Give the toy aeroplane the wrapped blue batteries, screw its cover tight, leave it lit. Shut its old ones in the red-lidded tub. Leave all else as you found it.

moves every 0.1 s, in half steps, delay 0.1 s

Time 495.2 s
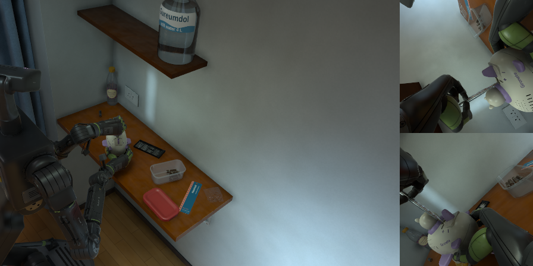C539 R447803572471513595596503528073t515503625i521592626m505590625r488585621l472604602e436812446 L446761576512515598401499512000t516464606i519448608m506454563r490457556l478458551e372805557

Rt504554487m500480497 L498506502500504502500
L499506504498518500500e474496544
L497508505498532498500e454486584
L495508505498540498500e439484594
L495510505498544498500e431488579
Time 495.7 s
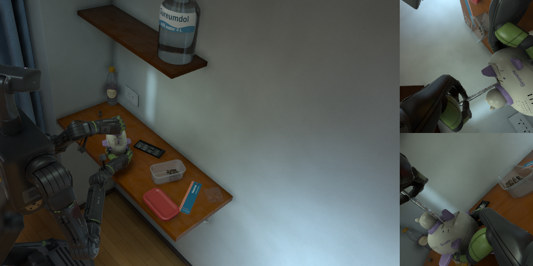C539 R447803572471513595596502529073t515503625i521592626m504590625r488585621l472604602e436812446 L446761576528515595404500528000t516462605i519446607m506454563r490457556l478458551e367803566

L494510503500544498500
L496510501500542500500t506475483
L498510500500526500500
hold
L500510500498502502500
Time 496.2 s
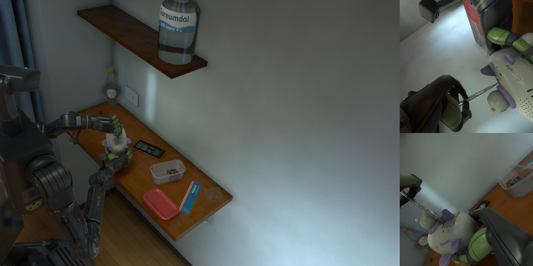C539 R446803572471513595596502529073t516503625i521592626m504590625r488585621l472604602e436812446 L446761575556513582418501557000t516462605i519446607m506454563r490457556l478458551e352799582

hold
hold
L500510502500500502500
L500512502500504502500
L500512502500524500500
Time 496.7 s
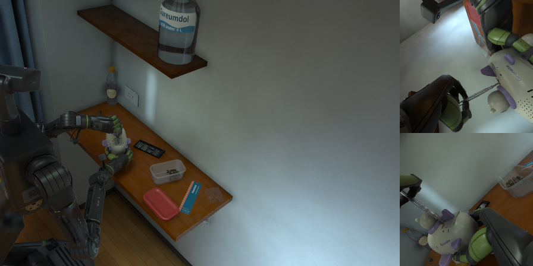C539 R446803572471513595596502529073t515503625i521592626m504590625r488585621l472604602e436812446 L446762575557514581418501558000t516462605i519446607m506454563r490457556l478458551e351799582

L498512502498548498500
L495512505500560498500
L495512507500556500500
L497512507498534500500
hold
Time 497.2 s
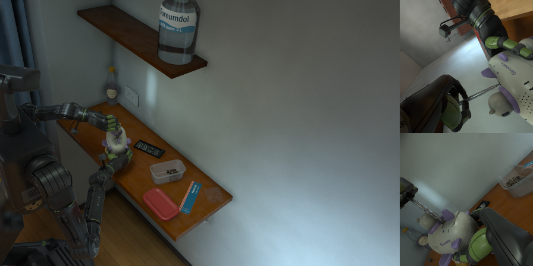C539 R446803572471513595596502528073t515503625i521592626m504590625r488585621l472604602e436812446 L447762574585512551449502586000t515461605i519446607m506454563r490457556l478458551e333786598

L502512500500504502500
hold
L500512502
hold
hold
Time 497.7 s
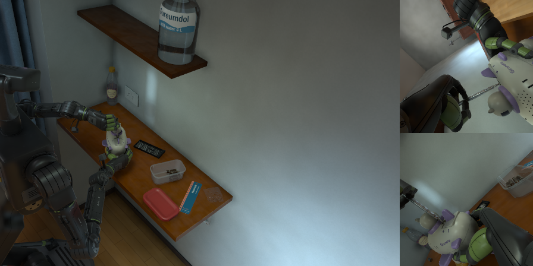C539 R446803572471513595596502529073t515503625i521592626m504590625r488585621l472604602e436812446 L447762573587512548452502588000t515461605i519446607m506454563r490457556l478458551e330782600

hold
L500512502498514500500
L500512502498530500500
L499512504498534500500t508475483i509529468
L502510498498530498500e485376549
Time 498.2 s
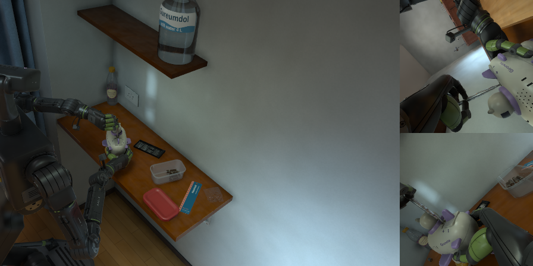C539 R446803572471513595596502529073t515503625i521592626m504590625r488585621l472604602e436812446 L447763573593512535465503594000t515461605i519446607m506454563r490457556l478458551e327775605

L501510496498522500500
L501508508500512500500
L505506505500510498500
Re496500501 L504506501500510498500e530380510
L497506509500510500500e530386499
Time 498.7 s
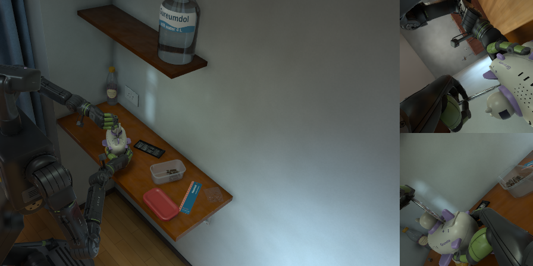C539 R446803572471513595596502529073t516503625i521592626m504590625r488585621l472604602e436813446 L447763572598511518481505598000t515461605i519445607m506454563r490457556l478458551e327743614

L496504511502510500500e525418494
L497506507502512500500e518452495
L498506502500512502500t508475484
hold
hold
